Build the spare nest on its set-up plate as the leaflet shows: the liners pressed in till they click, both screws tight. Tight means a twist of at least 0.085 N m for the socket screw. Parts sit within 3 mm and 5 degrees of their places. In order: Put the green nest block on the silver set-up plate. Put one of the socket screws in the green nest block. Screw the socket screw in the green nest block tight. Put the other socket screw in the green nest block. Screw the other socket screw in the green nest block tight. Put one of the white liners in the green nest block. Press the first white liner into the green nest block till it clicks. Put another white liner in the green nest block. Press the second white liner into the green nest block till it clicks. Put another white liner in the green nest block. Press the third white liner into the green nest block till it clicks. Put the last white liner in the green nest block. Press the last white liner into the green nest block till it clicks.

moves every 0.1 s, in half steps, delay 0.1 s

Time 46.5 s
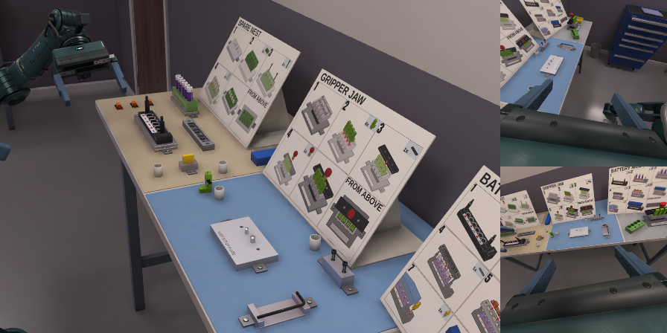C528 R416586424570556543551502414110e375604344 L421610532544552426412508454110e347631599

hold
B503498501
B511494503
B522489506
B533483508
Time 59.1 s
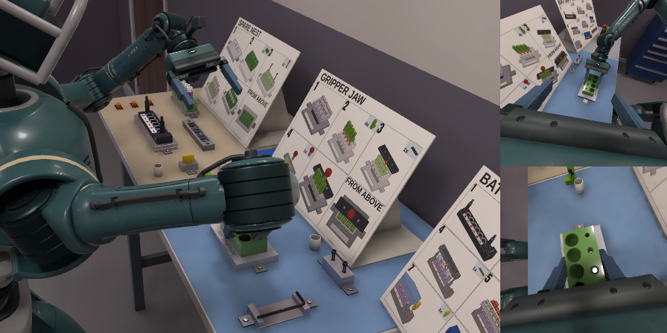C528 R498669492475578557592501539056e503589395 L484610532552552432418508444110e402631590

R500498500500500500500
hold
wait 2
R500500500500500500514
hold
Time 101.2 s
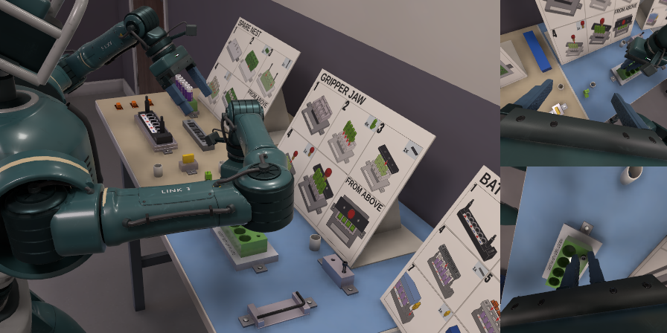C528 R498663502499600500535500594017e507608426 L473622555559578482471500404110e386621594

R500500500500388498500
R500500500500388500500
R500502500500390500500
R500500500500388500500
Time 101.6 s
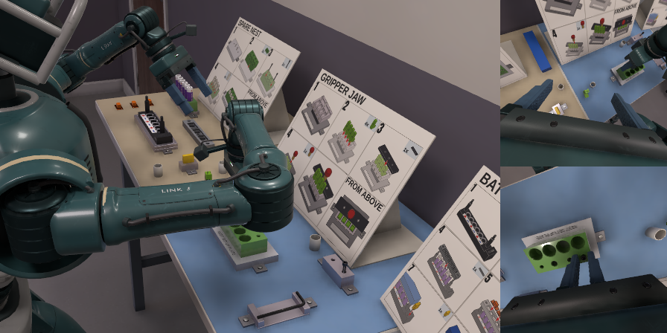C528 R498663502499600500455500589017e507608426 L473622555559578482471500404110e385620594

R500500500500388500500
R500500500500388500500
R500500500500396498500
R500500500500432498500
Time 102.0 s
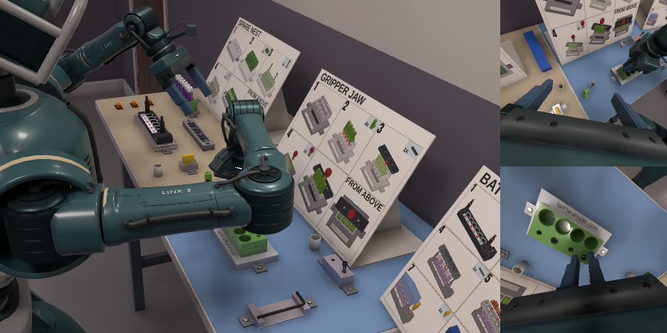C528 R498664502499600500404499528017e507609426 L473622555559578482471500404110e385620594

R500500500500476500500
hold
R500500500500500500483
hold
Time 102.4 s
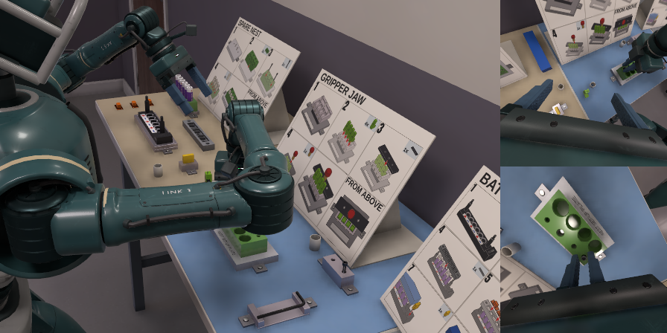C528 R498664502499600500400499508017e507609426 L473622555559578482471500404110e385620594

hold
hold
R500500500500508500500
R500500500500546500500
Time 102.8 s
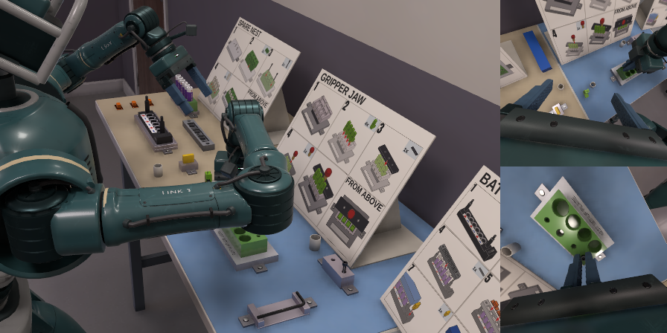C528 R498664502499600500400499509009e507609426 L473622555559578482471500404110e385620594

R500500500500588500500
R500500500500608500500e500490498
R500500500500610500500
R500500500500612502500
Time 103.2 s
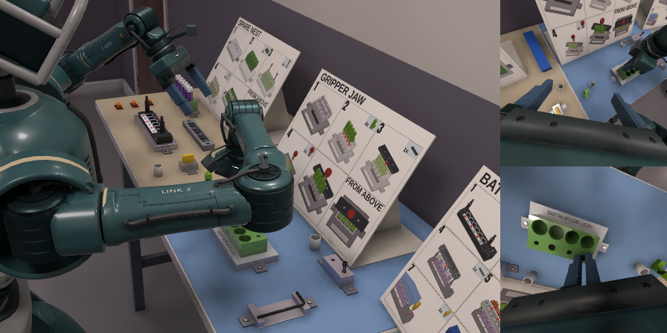C528 R498664502500600500425500566008e507608426 L473622555559579482471500404110e386620594

R500500500500610502500
R500500500500610500500
R502500500500610500500
R500498500500612500500
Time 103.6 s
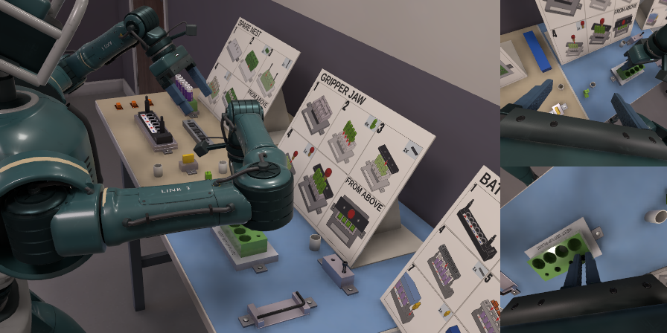C528 R498664502500600500497500600008e507608427 L473622555559578482471500404110e386621594

R500498500500612500500
R500498500500610500500
R500498500500612500500
R500498500500612500500
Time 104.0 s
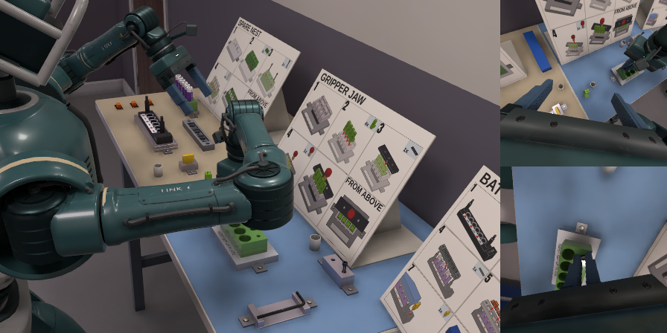C528 R498664502499600500571501571008e507607427 L473622555559578482471500404110e386621594

R500498500500612500500
R500498500500610500500
R500498500500612500500e500490498
R500498500500612500500
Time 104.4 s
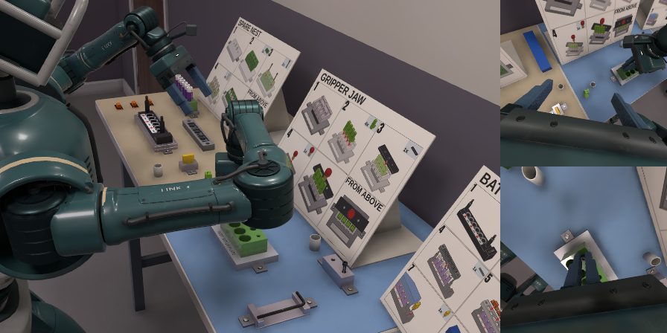C528 R498664502499600500600501496008e507607427 L473622555559578482471500404110e386621594

R500498500500612500500
R500498500500612500500
R500498500500610500500
R500498500500610500500
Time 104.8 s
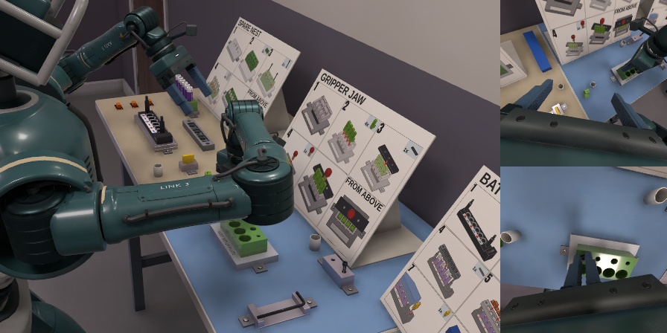C528 R498664502500600500565500424008e507605427 L473622555559578482471500404110e386621594

R500498500500612502500
R500498500500612502500
R500498500500612500500
R500498500500612500500e498486502
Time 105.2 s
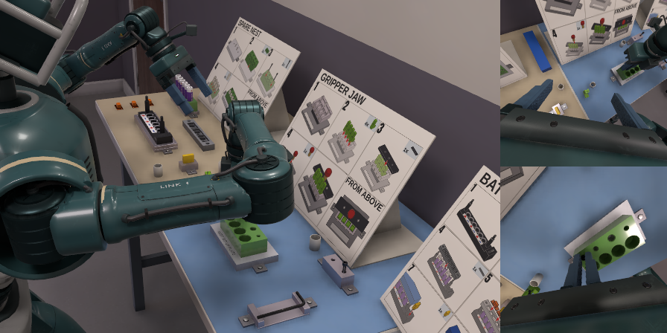C528 R498664502499600500489500401009e507605426 L473622555559578482471500404110e386621594

R500498500500608500500
R500498500500582500500
R500498500500552500500
R500498502500540500500
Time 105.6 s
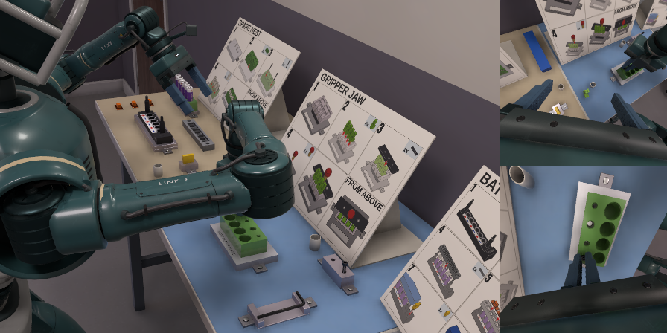C528 R498664501499600500429499430008e506603427 L473622555559578482471500404110e386621594

R500498502500538500500
R500500500500496500500
hold
R500500500500488500500
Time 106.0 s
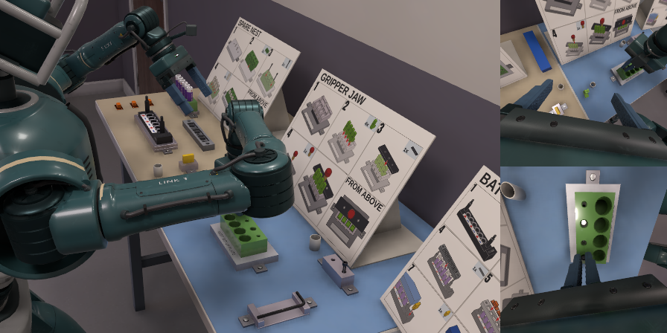C528 R498664502499600500422499437008e506603427 L473622555559578482471500404110e386621594

hold
hold
R500500500500510500500
R500500500500522500500
R500500500500528500500
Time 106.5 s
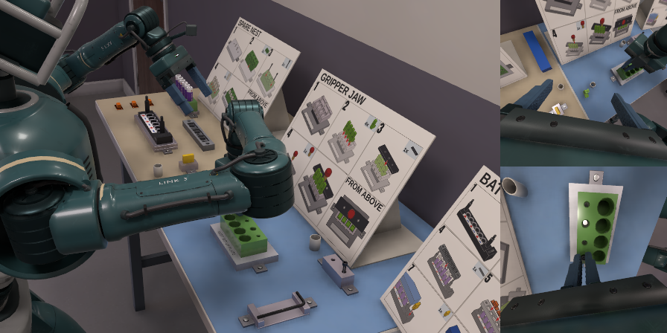C528 R498664502499600500422499438008e506603427 L473622555559578482471500404110e386621594

R500500500500526500500
R500500500500516500500
R500500500500506500500
hold
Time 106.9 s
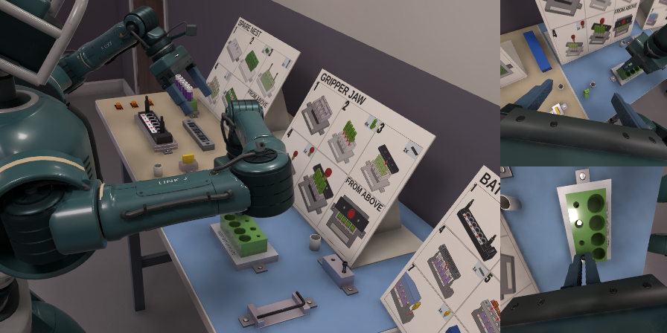C528 R498664502499600500413499451008e506602427 L473622555559578482471500404110e386621594

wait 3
R500502500
hold
hold
R500502500500500500516
hold
hold
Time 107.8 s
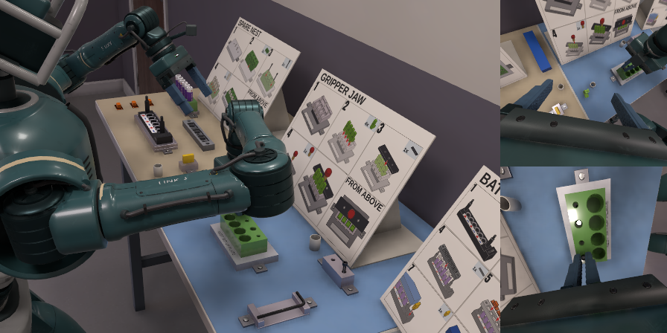C528 R498664502499600500412499452010e506602427 L473622555559578482471500404110e386621594

hold
hold
hold
R504488497500492500500
R512470490500478500500
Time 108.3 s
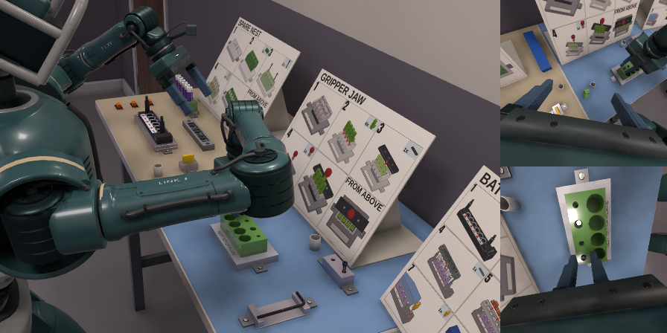C528 R498664502499600499412499452024e506603427 L473622555559578482471500404110e386621594

R525462479500456500500
R539470468500428500500
R550478462500410500508
R553486458500404500500
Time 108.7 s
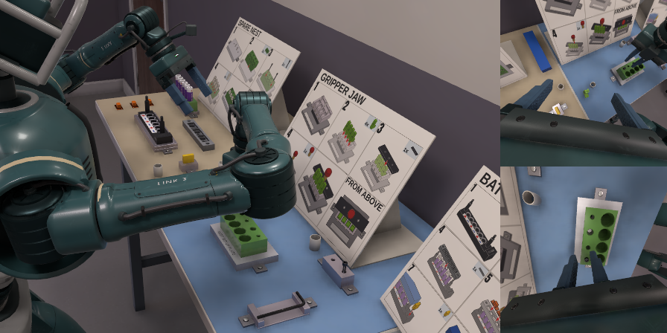C528 R503658497499600500432499426024e507600422 L473622555559578482471500404110e386621594

R553488458500404500500
R554490460500404500500
R552494460500404500500
R551496458500402498500
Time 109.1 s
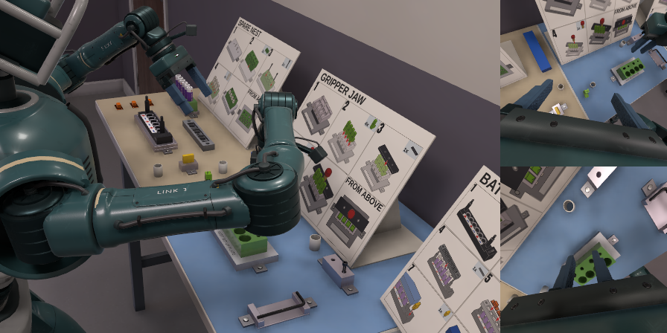C528 R514655489499600500496500400032e508602414 L473622555559578482471500404110e386621594

R551496458502402498500
R553496458502402500500
R553498458500402500500
R552498460500404498500e498496476
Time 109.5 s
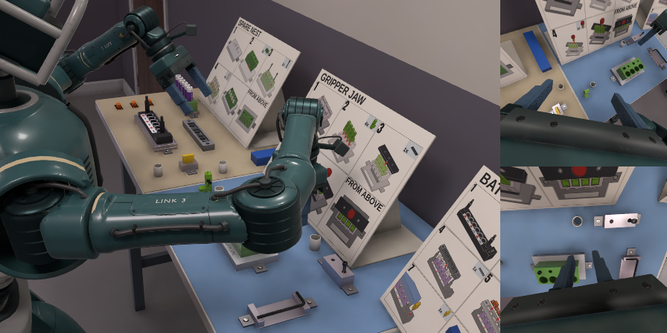C528 R525654480499600500563501422032e508603406 L473622555559578482471500404110e386621594

R554500460500404498500
R553502458500402500500
R553508458500404500500
R555510457500404498500
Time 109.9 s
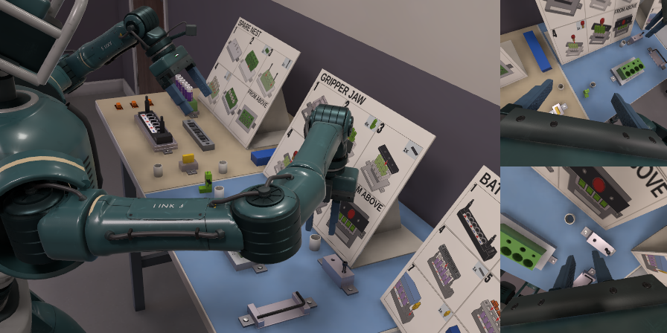C528 R536654471499600500598501482032e507604401 L473622555559578482471500404110e386621594

R548514463500414498500
R534524473500432500500
R518524487500458500500
R507512495500482500500
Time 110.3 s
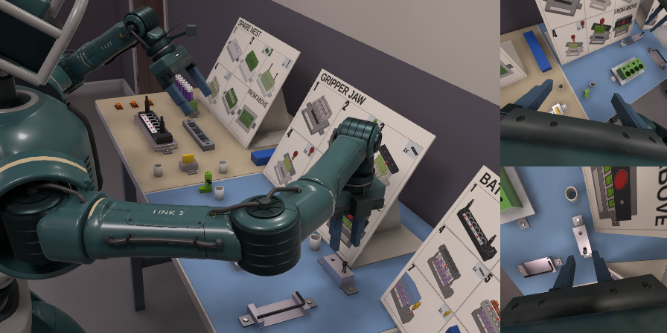C528 R546657463499600500591501541032e507606399 L473622555559578482471500404110e386621594

hold
hold
R498514500500500500492
R498528498500500500488
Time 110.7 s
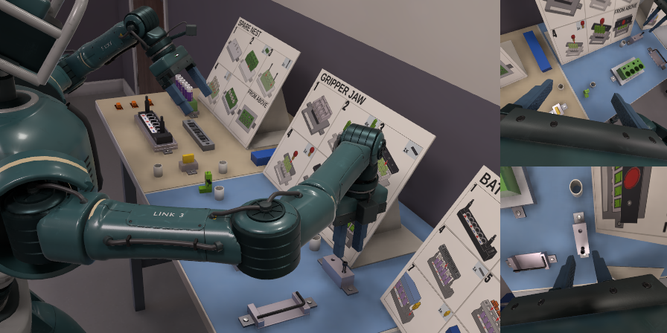C528 R547659462499600500587501549032e507607399 L473622555559578482471500404110e386621594

R498528498
R498520500
R498518500
R500518500
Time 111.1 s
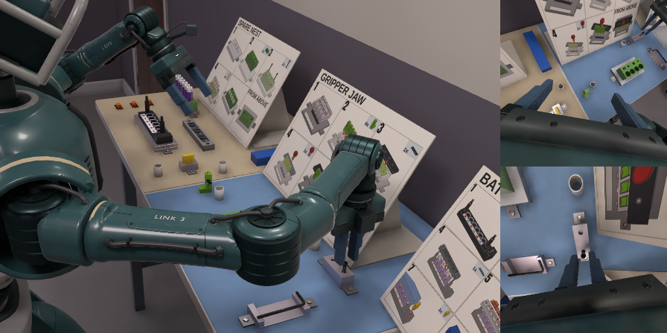C528 R546664462499600500587501549020e507609398 L473622555559578482471500404110e386621594

hold
hold
R500500500
R500500500502500500480
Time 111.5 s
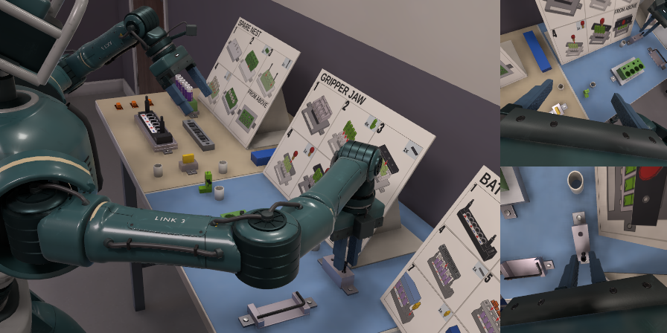C528 R546666462499600500587501549020e507610398 L473622555559578482471500404110e386621594

hold
R500500500500500500500
hold
hold
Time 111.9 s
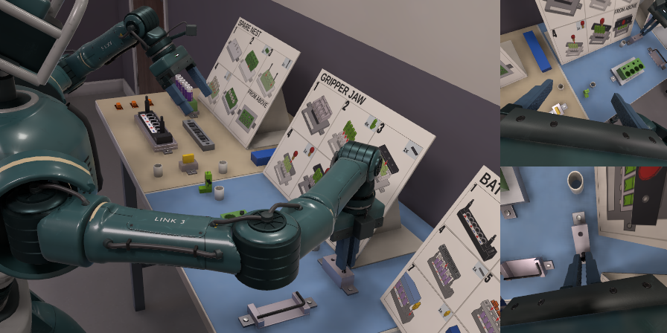C528 R546666462499600500587501549009e507610398 L473622555559578482471500404110e386621594

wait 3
R500480500
R498460500
R494448503
R489450504
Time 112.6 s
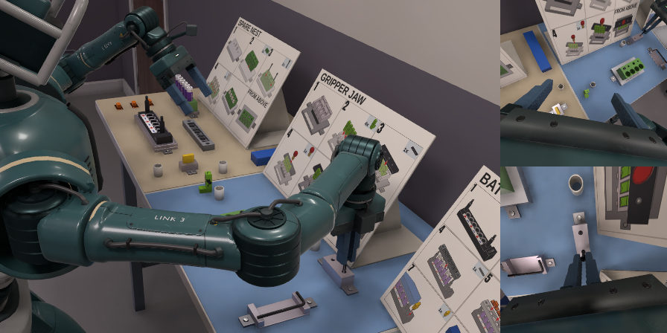C528 R546662462499600500587501549009e507609398 L473622555559578482471500404110e386621594

R466456516
R440466529
R424476539
R416484540
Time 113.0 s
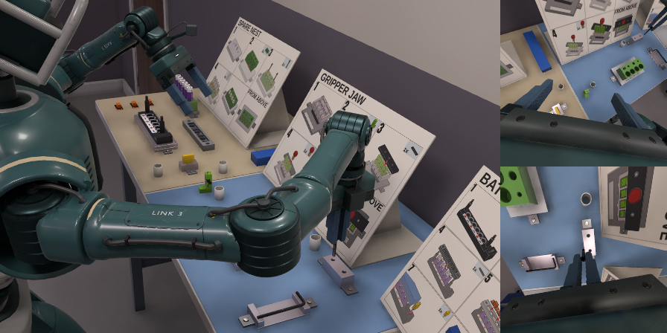C528 R539653466499600500587500549009e507605398 L473622555559578482471500404110e386621594

R412490543e500486512
R412494543
R412502543
R418508540
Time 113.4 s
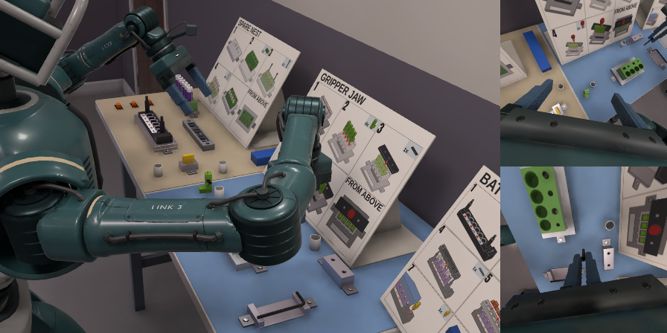C528 R521650475500600500587500549009e507602401 L473622555559578482471500404110e386621594

R434514530
R457516520
R479512510
hold
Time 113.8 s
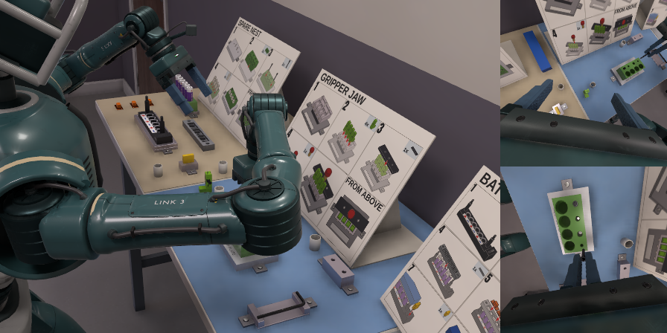C528 R507653481499600500587500549009e507603406 L473622555559578482471500404110e386621594

R500500500
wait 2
R502504500
R502510502500500498500
R500512502
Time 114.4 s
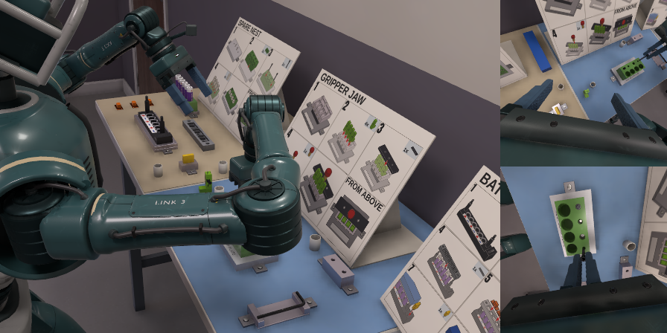C528 R506654482499600500587501549009e508603406 L473622555559578482471500404110e386621594

R500512500
R500512500
R500512500
R500512500
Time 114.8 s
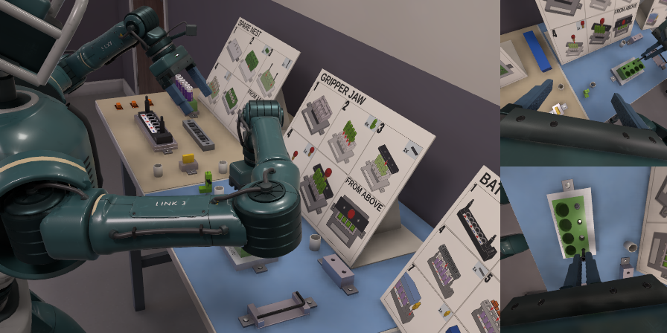C528 R506656482500600500587500549009e508604406 L473622555559578482471500404110e386621594

R500512500
R500512500
R500510500
R502510500
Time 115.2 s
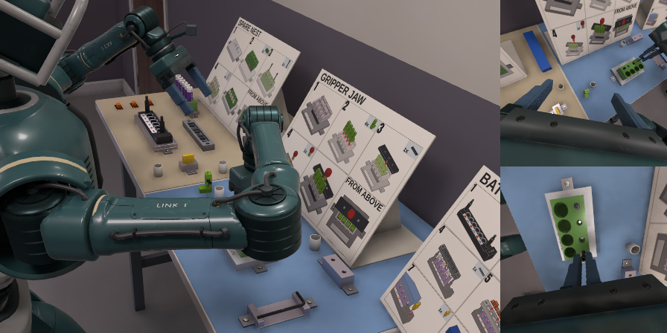C528 R506659482500600500587500549009e508606406 L473622555559578482471500404110e386621594

R502512500
R500512500
R500512500
R500512500
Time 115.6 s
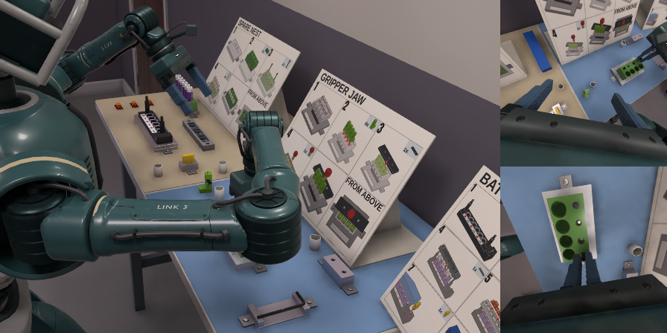C528 R506661482500600500587500549009e508607406 L473622555559578482471500404110e386621594

R500512498
R500510498
R500510500
hold
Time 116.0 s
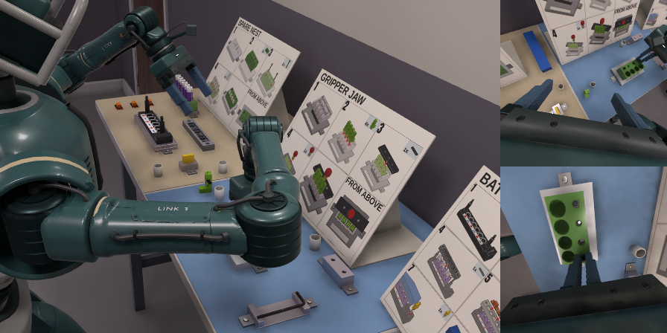C528 R506664482500600501587500549009e508608406 L473622555559578482471500404110e386621594

R500500500
hold
hold
hold
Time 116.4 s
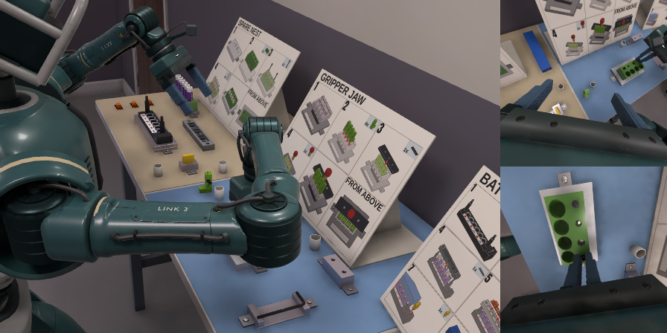C528 R506664482500600500587500549009e508608406 L473622555559578482471500404110e386621594

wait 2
R500500500500546500500
R500500500500592500500
R500500500500608500500
R500500500500610502500
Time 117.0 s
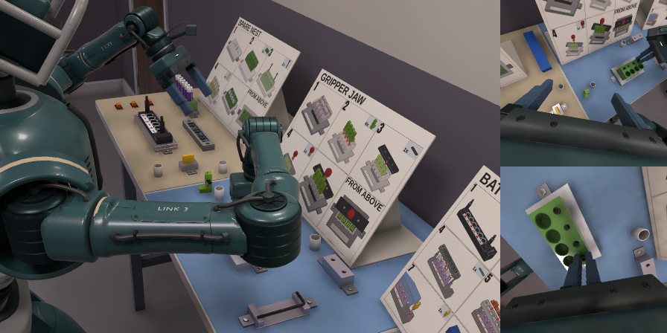C528 R506664482500600500600500508009e508608406 L473622555559578482471500404110e386621594

R500500500500612502500
R500500500500610502500
R500500500500612500500e500492498
R502500500500614500500
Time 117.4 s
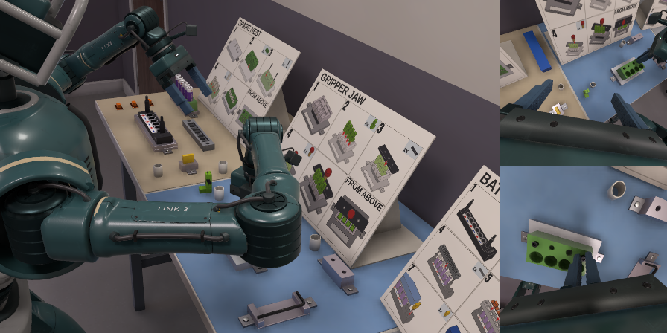C528 R506664482500600500574500433009e508608406 L473622555559578482471500404110e386621594

R502500500500610500500
R502500500500612500500
R502500500500612500500
R502500500500612500500e500492498
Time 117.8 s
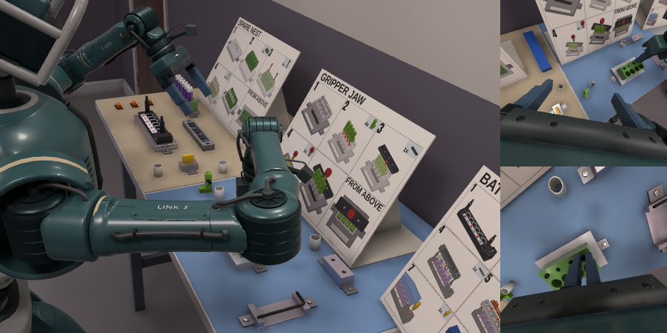C528 R506664482500600500501500400009e508607406 L473622555559578482471500404110e386621594

R502500500500612500500
R502500500500614502500
R502498500500612502500
R502498498500604500500
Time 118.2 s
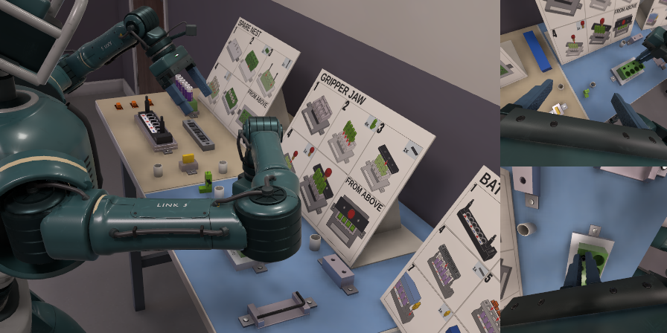C528 R506664482499600500427500432009e508606406 L473622555559578482471500404110e386621594

R502498498500568500500
R502498498500526500500
hold
hold
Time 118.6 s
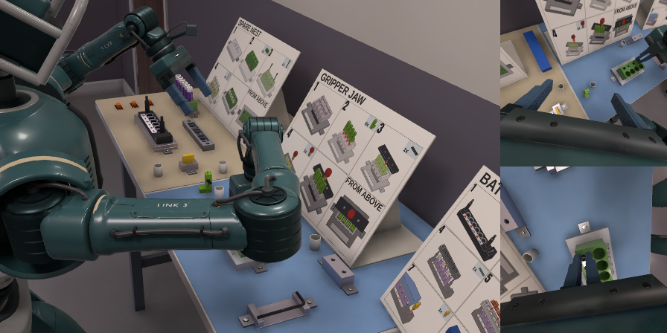C528 R506664482499600500406500466009e508606406 L473622555559578482471500404110e386621594

R500500500
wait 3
R500500500500500500510
R500500500500500500508
hold
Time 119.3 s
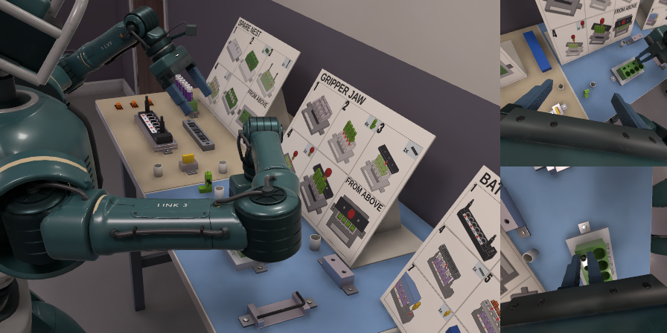C528 R506664482499600500406500466018e508606406 L473622555559578482471500404110e386621594

hold
R500500500500498500500
R500500498500464500500
R500498498500420498500
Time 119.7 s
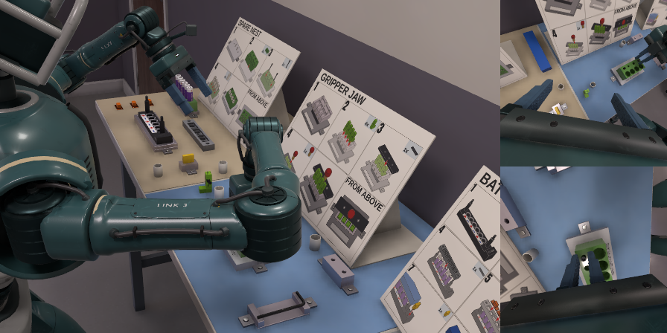C528 R506664482499600500407500463017e508606406 L473622555559578482471500404110e386621594

R502498500500394498500
R500500500500388500500
R500502500500388500500
R500502500500390498500
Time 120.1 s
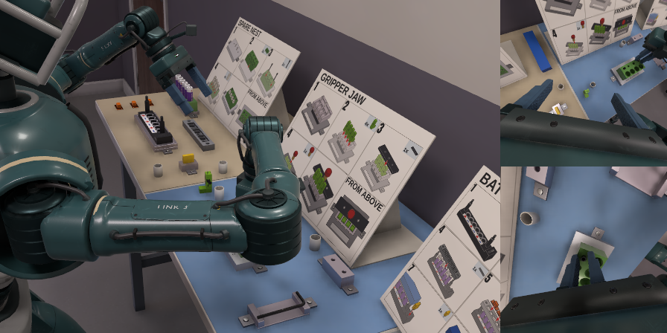C528 R506664482499600500459500409017e508607406 L473622555559578482471500404110e386621594

R500500500500390498500
R500498500500390500500e500494498
R500500500500388500500
R500500500500390498500
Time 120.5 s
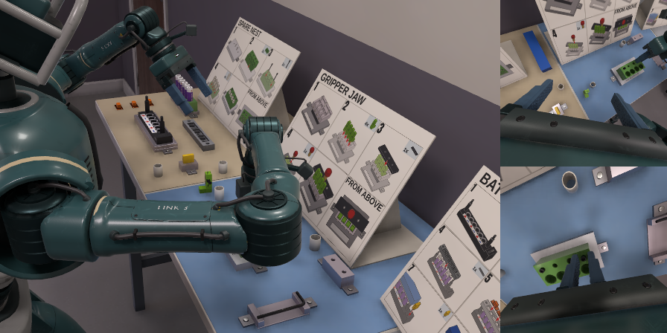C528 R506664482499600500538500408017e508608406 L473622555559578482471500404110e386621594

R500500500500388498500
R500500500500388500500
R500500500500388500500
R500500500500388500500
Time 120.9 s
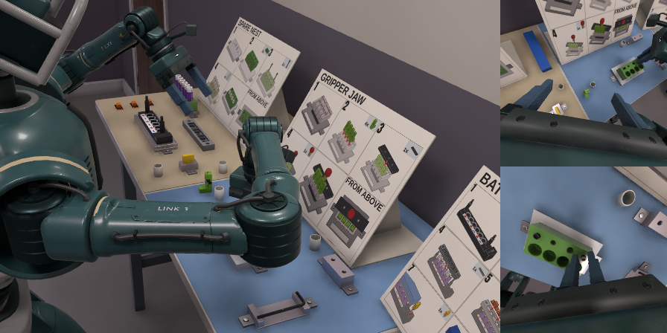C528 R506664482499600500594501466017e508608406 L473622555559578482471500404110e386621594

R500500500500388498500
R500500500500388498500
R500500500500388500500e500494498
R500500500500388500500
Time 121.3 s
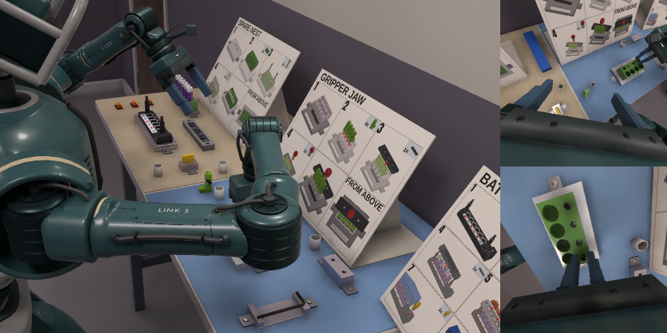C528 R506664482500600500589500546017e508609406 L473622555559578482471500404110e386621594

R500500500500390500500
R500500500500390500500
R500500500500388498500
R500500500500390498500
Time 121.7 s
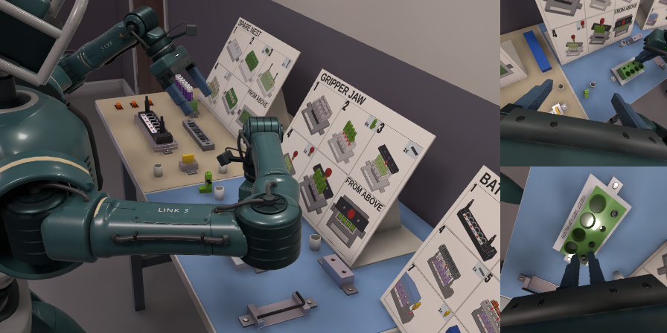C528 R506664482499600500528500596017e508609406 L473622555559578482471500404110e386621594

R500500500498388500500
R500500500498390500500
R500500500500386500500
R500500500500386500500e500494498
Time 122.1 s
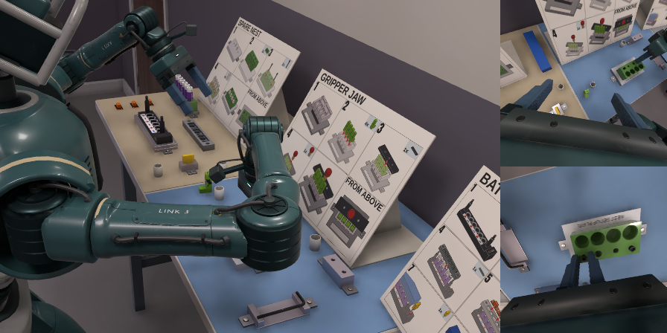C528 R506664482499600500448500585017e508610406 L473622555559578482471500404110e386621594

R500500500500390498500
R500500500500392498500
R500500500500426500500
R500500500500468500500
